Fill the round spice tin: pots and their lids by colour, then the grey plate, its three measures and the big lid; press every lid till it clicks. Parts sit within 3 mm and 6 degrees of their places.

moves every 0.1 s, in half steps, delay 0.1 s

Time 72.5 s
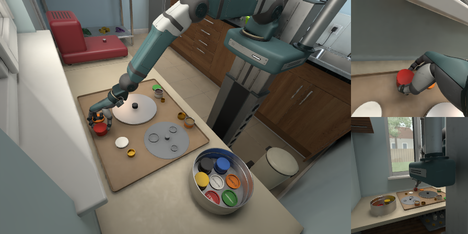C545 R438649368498592461400501508033t516513624i515578625m506545563e521535413

hold
R500496500
R500470500
R500442500
R501446497496502501500
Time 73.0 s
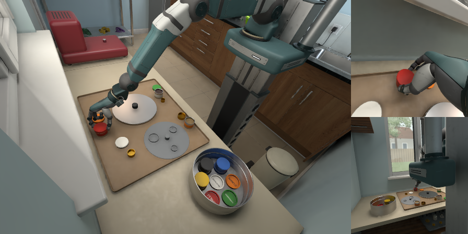C545 R438647368498592461400501508033t516513625i515578625m506545563e521533413

R503474497494504502500
R502496495494504502500
hold
R500500500500500500500t500514498
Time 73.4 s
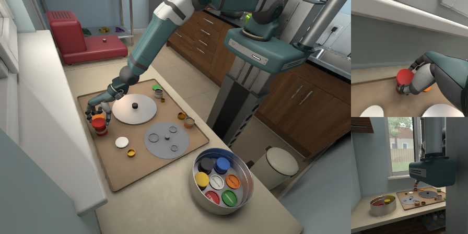C545 R438640367496591458400500510033t516513625i515578625m506545563e521527413

hold
hold
R501518502
R501534504
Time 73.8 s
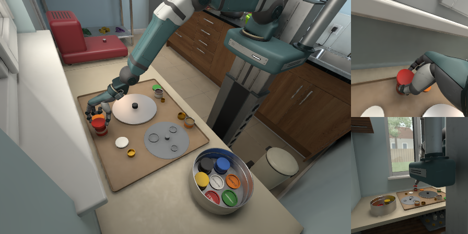C545 R438640367496591458400500510033t515513624i515578625m506545563e521527413

R500540504
R499532503
R501524502
R501516502
